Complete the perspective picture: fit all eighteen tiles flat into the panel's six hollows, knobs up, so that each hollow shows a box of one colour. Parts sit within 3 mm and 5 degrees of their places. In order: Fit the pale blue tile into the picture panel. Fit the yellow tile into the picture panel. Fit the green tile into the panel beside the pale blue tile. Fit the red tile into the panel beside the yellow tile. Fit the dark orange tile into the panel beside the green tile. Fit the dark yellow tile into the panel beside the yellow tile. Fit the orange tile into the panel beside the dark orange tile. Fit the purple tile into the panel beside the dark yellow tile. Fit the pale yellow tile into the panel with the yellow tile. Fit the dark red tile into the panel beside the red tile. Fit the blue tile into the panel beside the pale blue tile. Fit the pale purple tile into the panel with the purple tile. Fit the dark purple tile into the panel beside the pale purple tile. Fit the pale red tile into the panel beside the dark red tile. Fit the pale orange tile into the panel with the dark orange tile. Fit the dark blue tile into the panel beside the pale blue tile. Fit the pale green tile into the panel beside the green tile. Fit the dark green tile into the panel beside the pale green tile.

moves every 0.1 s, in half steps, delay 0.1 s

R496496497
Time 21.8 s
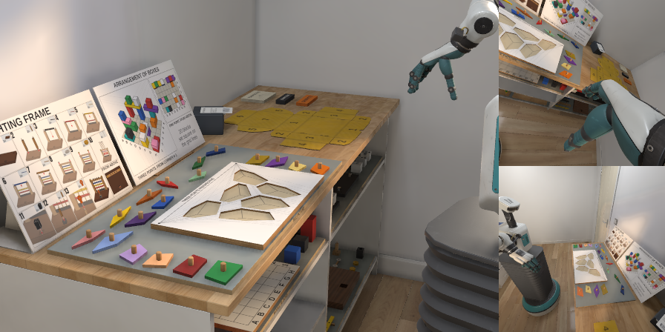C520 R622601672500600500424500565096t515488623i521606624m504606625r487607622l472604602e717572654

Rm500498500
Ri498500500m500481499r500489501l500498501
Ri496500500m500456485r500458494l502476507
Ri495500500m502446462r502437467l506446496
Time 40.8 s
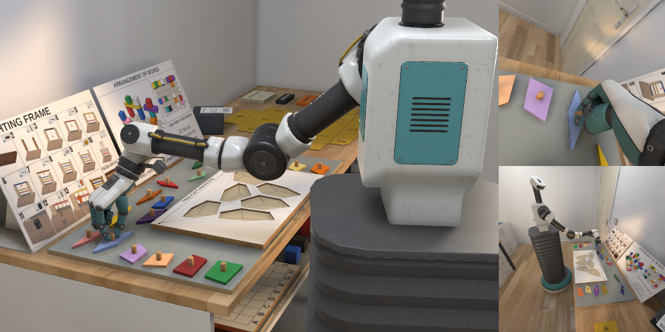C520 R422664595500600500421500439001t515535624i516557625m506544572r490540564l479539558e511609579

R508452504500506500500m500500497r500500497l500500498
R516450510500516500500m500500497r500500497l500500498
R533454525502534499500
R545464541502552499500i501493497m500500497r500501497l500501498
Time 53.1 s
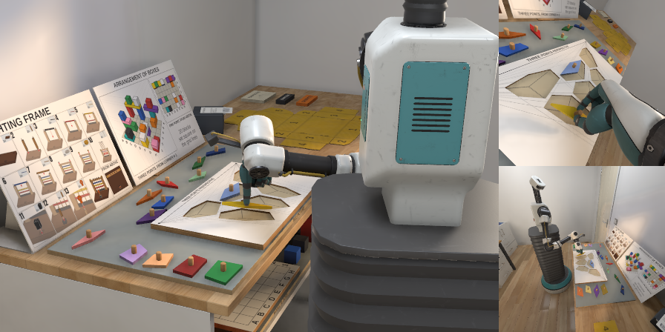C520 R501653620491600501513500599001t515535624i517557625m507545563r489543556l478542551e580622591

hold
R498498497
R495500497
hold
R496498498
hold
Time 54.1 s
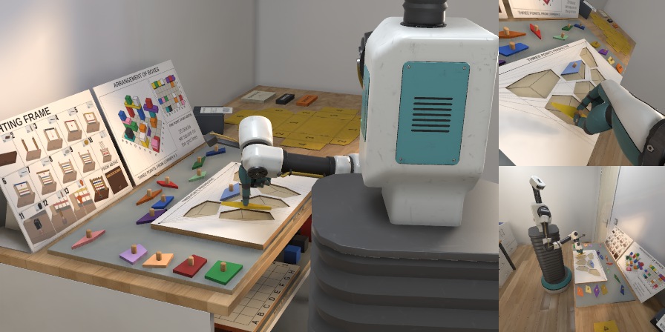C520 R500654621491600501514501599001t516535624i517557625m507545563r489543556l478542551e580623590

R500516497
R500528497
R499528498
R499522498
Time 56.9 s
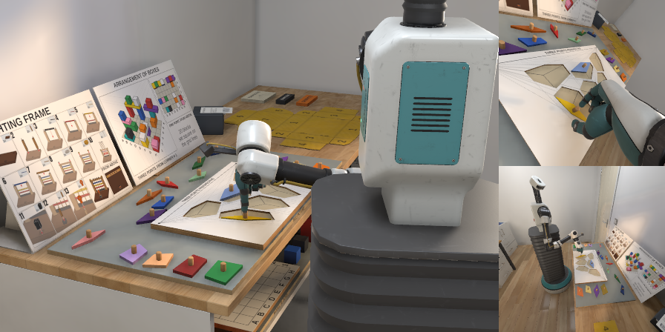C520 R498654613499600502491498600017t515525624i515569625m506544572r490541562l478539557e578629579

R484498434500422500500r500500502l501500502
R485498436500422500500m500500501
R487498434500422500500r500500502
R485498433497422500500
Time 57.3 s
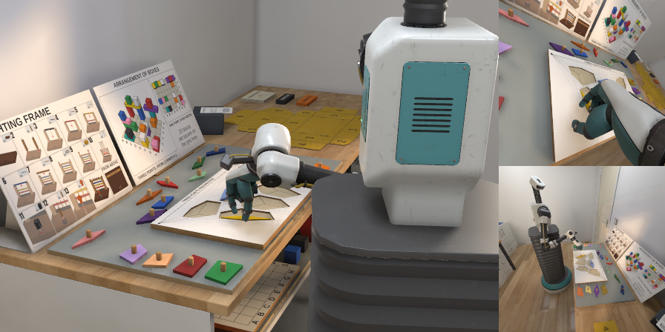C520 R495654600499600501441498581017t515524624i515569625m506544574r490541565l479539559e587629573

R485500433497424500500r500499501
R484500434500422500500
R484498434500422500500
R484498431499422498500
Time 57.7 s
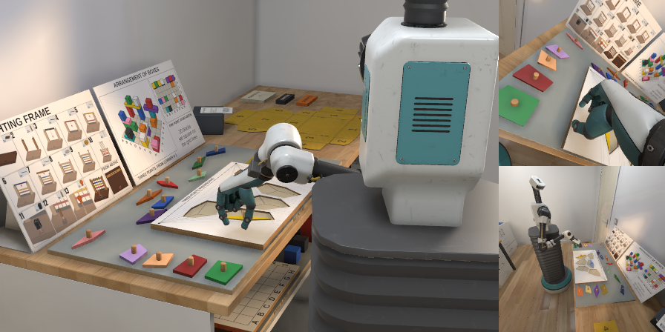C520 R493654587499600501408499538017t515524624i515569625m506543574r490540566l479539560e593627573

R485498433499424498500
R482500432499422498500
R482498432499422498500
R484500434499424498500
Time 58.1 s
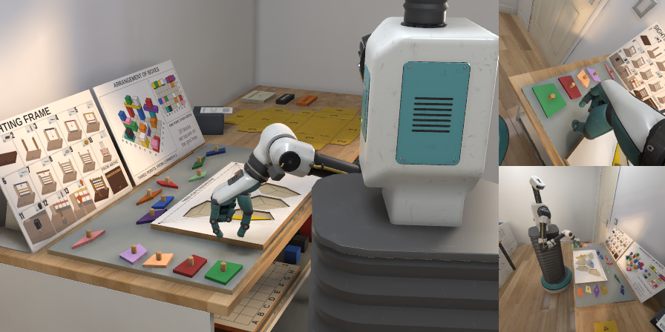C520 R490654573499600501401499484017t515524624i515569625m506543574r490540566l479539560e590627576

R487504441499432498500
R488508449499440498500
R492514463499458498500
R494518477499474498500
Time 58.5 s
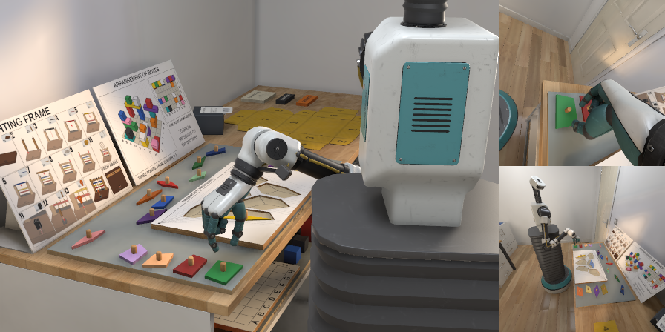C520 R488655562499600501420500440017t515524624i515569625m506543574r490540566l479539560e581630574

R499512488499488498500
hold
R499498498
hold
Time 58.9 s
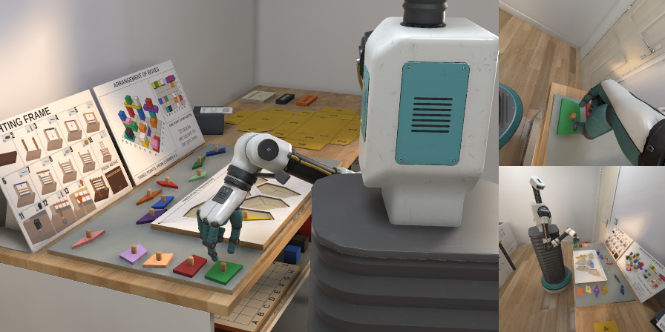C520 R487658559500600500428500431017t515524624i515569625m506543574r490540566l479539560e578631572

R498502497t500504500i500496500
R498518497
R498534497t500509500i500496500
R499534498t500503500i500496500
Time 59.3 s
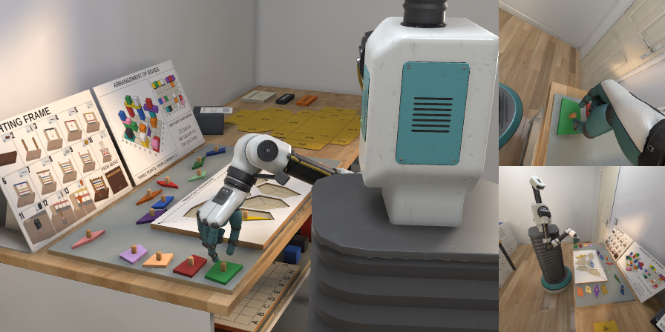C520 R487659559500600500428500431013t515527624i515566625m506543574r490540566l479539560e578632571

R499522498t500503500i500496500
R499510498t500503500i500495500
Rt500502499i500497499
Rt501507498i501493498m500500497r500500497l500500498
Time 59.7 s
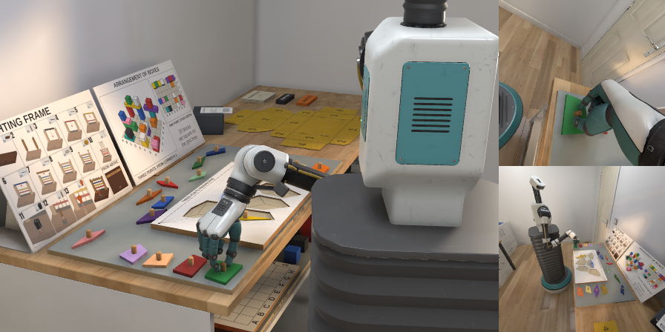C520 R487665559500600500428500431005t515532624i516562625m506543574r490540566l479539560e579632569

Rt500501500i500499500m500501500r501500500l501500500
Rt500503499i500496499m500500499r500500499l500500499
R500494497t500506499i501493498m500500497r500500497l500500497
R500476497r500500497l501500497
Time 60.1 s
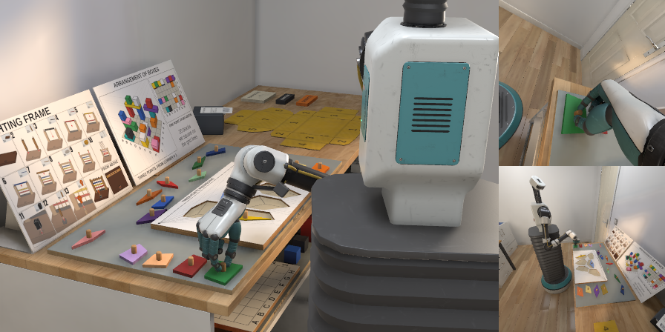C520 R487665559500600500428500431001t515535623i516559625m506544573r490540565l479539558e579632568

R499456498m500500497r500500497
R499440498t501507498m500500497r500500497l501501498
R499436498m500500497l500500498
R499456498m500500497r500500497l500500498
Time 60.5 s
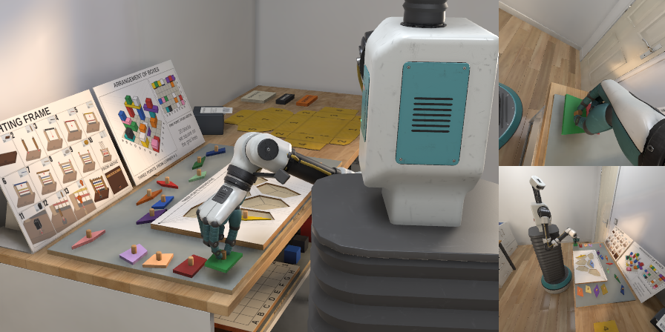C520 R487656559500600500428500431001t515535624i516558625m506544568r490540561l479540555e578631572

Rm500500497r500501497l500500498
hold
R498498497m500500497l500501498
hold
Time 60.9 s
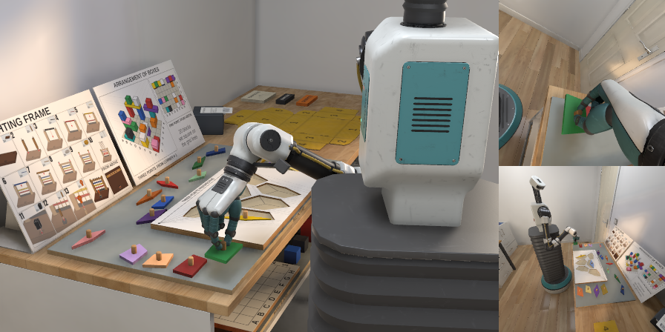C520 R487652559500600500428500431001t515535624i516558625m507544565r490541558l479540552e576631574

Rm500501498r500501499l500501499 B499499501
B497497503
B495494505
Rr499501499l500501500 B494491506
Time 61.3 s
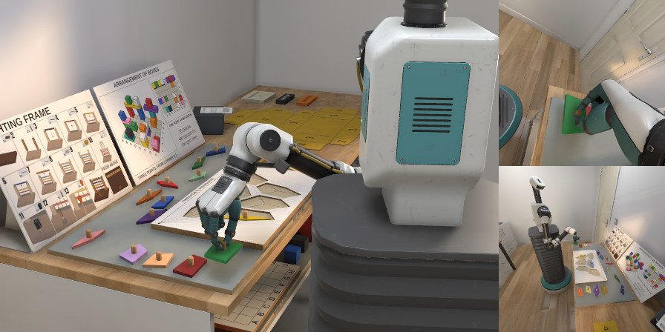C520 R487652559500600500428500431001t515535624i516558625m507545563r490542557l478541551e577631575

B492488508
B490485510
B488483512
B486481514
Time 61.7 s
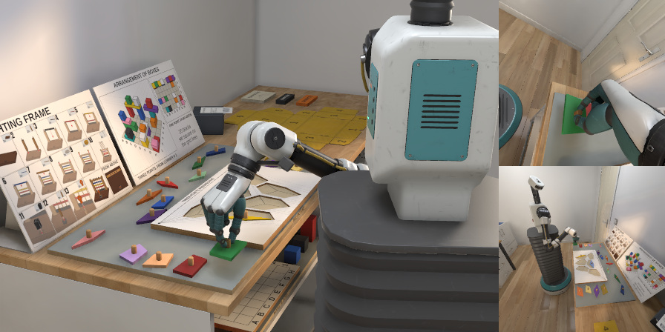C520 R490652562500600500430500429001t515535624i516558625m507545563r490542556l478542551e579631580

B484479516
B483476517
B482474518
B481472520
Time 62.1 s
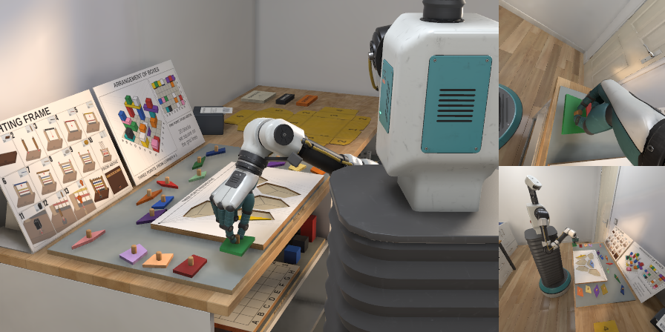C520 R495652567500600500433500426001t515535624i516558625m507545563r490542556l478542551e582631589

B479470522
B478468523
B476467524
B476466525
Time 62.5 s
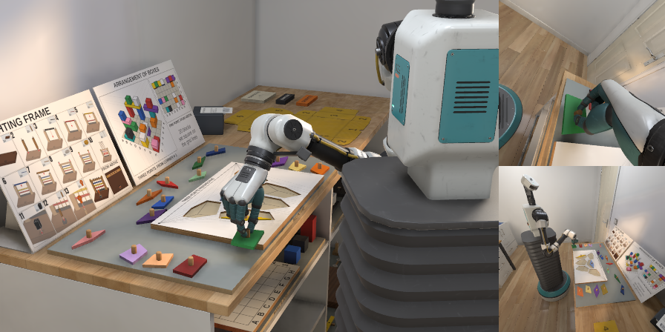C520 R500652575500600500438500421001t515535624i516558625m507545563r490542556l478542551e586631601

B474464526
B474463527
B473461527
B473461528
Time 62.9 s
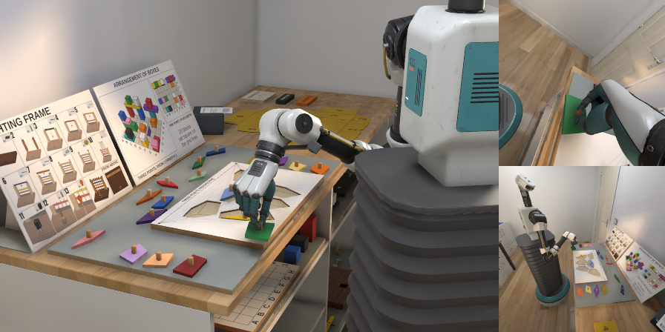C520 R507652584500600500444500417001t515535624i516558625m507545563r490542556l478542551e591631617

B473461528
B473460529
B472459529
B471459529
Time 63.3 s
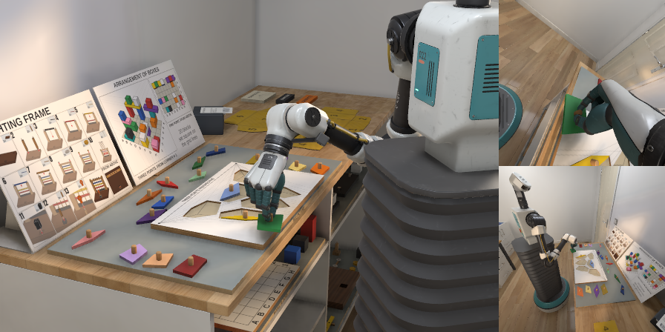C520 R513652595500600500452500413001t515535624i516558625m507545563r490542556l478542551e594631634

B472460529
B472460529
B472460529
B473461528
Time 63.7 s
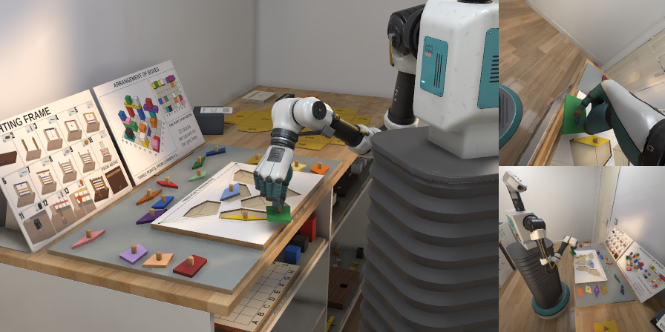C520 R519652607500600500459500409001t515535624i516558625m507545563r490542556l478542551e596631652

B474462527
B474463526
B475464526
B476465525
